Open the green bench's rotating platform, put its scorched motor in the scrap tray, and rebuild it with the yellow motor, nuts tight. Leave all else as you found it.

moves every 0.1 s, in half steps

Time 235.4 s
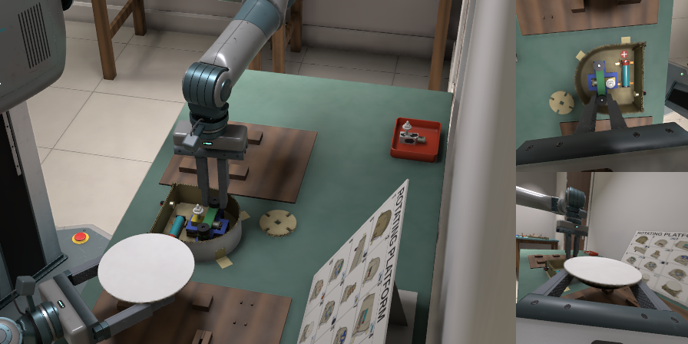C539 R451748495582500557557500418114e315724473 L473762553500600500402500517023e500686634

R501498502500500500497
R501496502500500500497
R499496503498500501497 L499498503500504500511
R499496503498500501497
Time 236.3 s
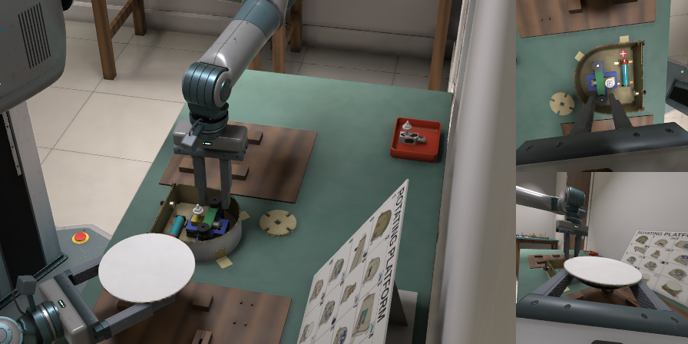C539 R451748495582500557557500418114e315724473 L473762553500600500402500520034e500686634

hold
R499496503500500500497
R499496503500500500497
R499496503500500500497
R499498503500500500497 L501490502500492500500
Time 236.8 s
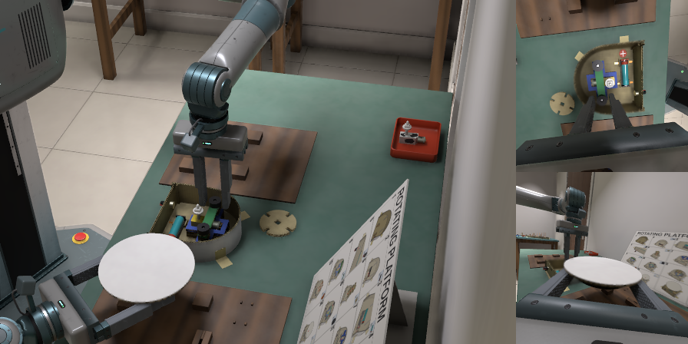C539 R451748495582500557557500418114e315724473 L473762553500600500402500520034e500686634

R499498503500500500497 L501478502500478500500
R499498503500500500497 L516462500500450500500
R499498503500500500497 L538448499500418500540
R499498503500500500497 L579452498500392500540
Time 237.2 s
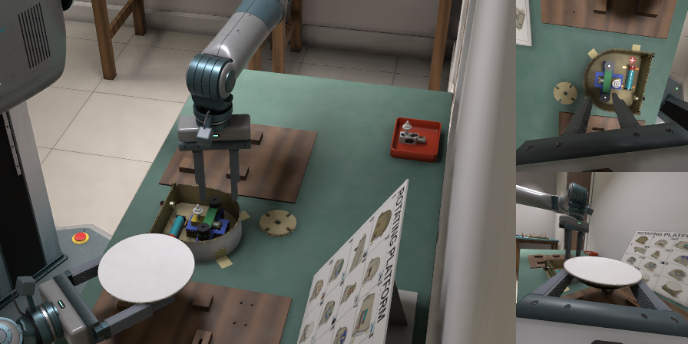C539 R451748495582500557557500418114e315724474 L476756553500600500401500490064e500683634

R499498503500500500497 L617466492498376501534
R499498503500500500497 L636490493498376501500
R501498502498500501497 L636510493500386500500
R501496502498500501497 L605532497500414500500
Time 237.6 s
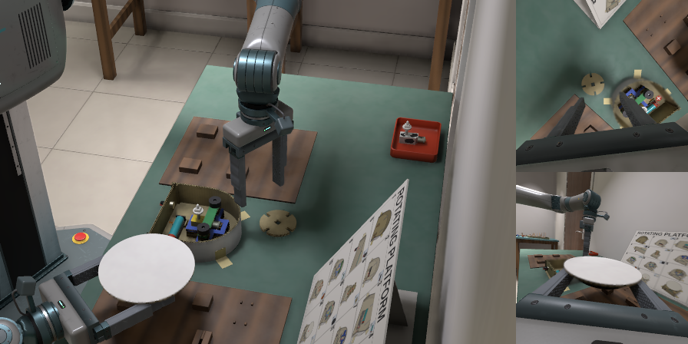C539 R451748495582500557557500418114e315724474 L497755551499600500429499430083e501682637

R499496503500500500497 L567554497499446498500
R499496503500500500497 L531558499499474498500e499530494
R497498504500500500497 L512550500
R499496503500500500497 L504530503
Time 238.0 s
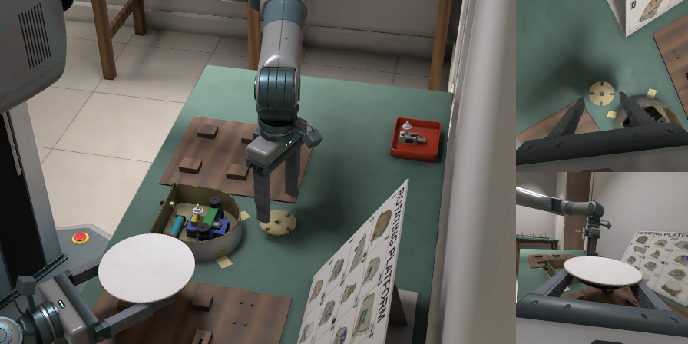C539 R451748495582500557557500418114e315724473 L503764551500600500442500419083e501686636

R499498503500500500497
R500498504500500500497 L499504503
R500498504500500500497
R499498503500500500497
R499496503500500500497
